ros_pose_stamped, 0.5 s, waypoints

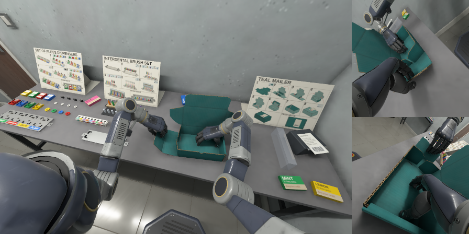R 519 -29 16, 1 1 -100, -18 98 1, 80, tips 16 -2 124, 21 94 125, 6 93 124, -12 94 122, -27 94 107. L 464 231 74, 14 3 -99, -18 98 0, 13, tips 15 -33 125, 21 -63 125, 4 -60 125, -12 -60 122, -28 -61 109. Base. Camera 104 24 662, 64 20 -74, 30 -96 0
right_pose: {position: {x: 0.5187, y: -0.0290, z: 0.0159}, orientation: {x: -0.092, y: 0.996, z: 0.004, w: 0.004}}
right_gripper: {position: 0.0800}
right_thumb: {thumb_x: 0.0163, thumb_y: -0.0015, thumb_z: 0.1238}
right_index: {index_x: 0.0215, index_y: 0.0940, index_z: 0.1250}
right_middle: {middle_x: 0.0055, middle_y: 0.0930, middle_z: 0.1241}
right_ring: {ring_x: -0.0123, ring_y: 0.0943, ring_z: 0.1218}
right_little: {little_x: -0.0271, little_y: 0.0941, little_z: 0.1073}
left_pose: {position: {x: 0.4637, y: 0.2312, z: 0.0743}, orientation: {x: -0.089, y: 0.994, z: 0.007, w: 0.070}}
left_gripper: {position: 0.0131}
left_thumb: {thumb_x: 0.0151, thumb_y: -0.0333, thumb_z: 0.1248}
left_index: {index_x: 0.0209, index_y: -0.0628, index_z: 0.1252}
left_middle: {middle_x: 0.0044, middle_y: -0.0601, middle_z: 0.1254}
left_ring: {ring_x: -0.0122, ring_y: -0.0603, ring_z: 0.1215}
left_little: {little_x: -0.0277, little_y: -0.0605, little_z: 0.1091}
base: {forward: 0.0000, left: 0.0000, turn_left: 0.000}

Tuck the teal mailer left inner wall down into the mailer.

right_pose: {position: {x: 0.5175, y: -0.0307, z: 0.0017}, orientation: {x: -0.090, y: 0.996, z: 0.000, w: -0.001}}
right_gripper: {position: 0.0780}
right_thumb: {thumb_x: 0.0152, thumb_y: 0.0002, thumb_z: 0.1238}
right_index: {index_x: 0.0212, index_y: 0.0928, index_z: 0.1252}
right_middle: {middle_x: 0.0043, middle_y: 0.0937, middle_z: 0.1253}
right_ring: {ring_x: -0.0123, ring_y: 0.0945, ring_z: 0.1217}
right_little: {little_x: -0.0272, little_y: 0.0951, little_z: 0.1074}
left_pose: {position: {x: 0.4665, y: 0.2215, z: 0.0887}, orientation: {x: -0.089, y: 0.994, z: 0.007, w: 0.070}}
left_gripper: {position: 0.0037}
left_thumb: {thumb_x: 0.0150, thumb_y: -0.0396, thumb_z: 0.1236}
left_index: {index_x: 0.0209, index_y: -0.0553, index_z: 0.1253}
left_middle: {middle_x: 0.0043, middle_y: -0.0564, middle_z: 0.1247}
left_ring: {ring_x: -0.0122, ring_y: -0.0523, ring_z: 0.1216}
left_little: {little_x: -0.0277, little_y: -0.0540, little_z: 0.1091}
